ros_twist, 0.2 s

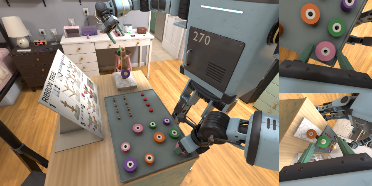R 326 -497 261, -26 69 -68, -61 43 67, 72. L 326 206 24, 2 -28 -96, -100 -5 0, 72. Base. Camera 637 368 530, -39 -68 -62, -88 47 4

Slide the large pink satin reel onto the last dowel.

right_twist: {linear: {x: 0.000, y: 0.000, z: 0.000}, angular: {x: 0.00, y: 0.00, z: 0.00}}
right_gripper: {position: 0.072}
left_twist: {linear: {x: -0.001, y: 0.001, z: -0.003}, angular: {x: 0.00, y: 0.00, z: 0.00}}
left_gripper: {position: 0.032}
cmd_vel: {linear: {x: 0.000, y: 0.000}, angular: {z: 0.00}}
